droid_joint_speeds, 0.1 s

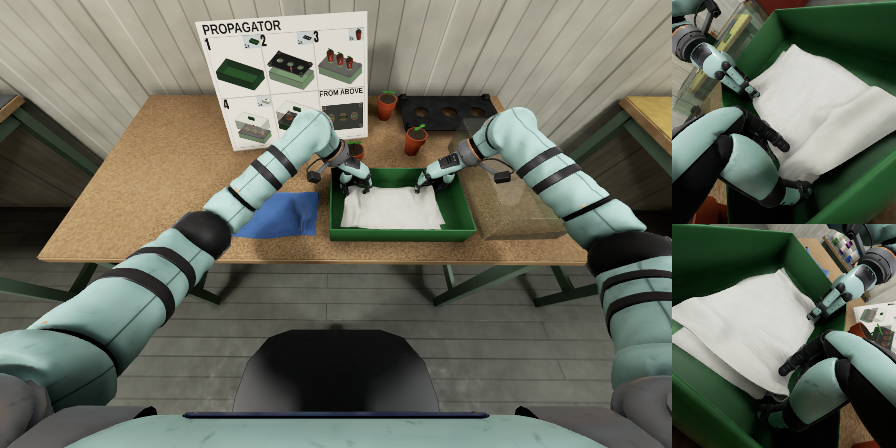R joints 51 53 -32 80 126 -95 -38, 536 -246 18, 0 0 -100, 0 100 0, 24, tips 12 14 104, 13 65 105, 5 36 62. L joints 63 13 -34 71 94 -94 -16, 535 -52 18, 0 0 -100, 1 100 0, 25, tips 13 -13 105, 13 -65 105, 6 -36 62. Torso joints 194. Base. Head 0 50. Camera 166 -1 495, 49 0 -87, 0 -100 0

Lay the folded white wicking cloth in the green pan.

[0.00, 0.01, 0.00, 0.00, 0.01, -0.01, 0.00, 0.70, 0.000, 0.000, 0.000, 0.000, 0.000, 0.000, 0.000, 0.000, 0.000, -0.01, 0.01, 0.00, 0.00, 0.00, 0.00, -0.01, 0.69, 0.000, 0.000, 0.000, 0.000, 0.000, 0.000, 0.000, 0.000, 0.000, 0.000, 0.000, 0.000, 0.00, 0.00, 0.00]
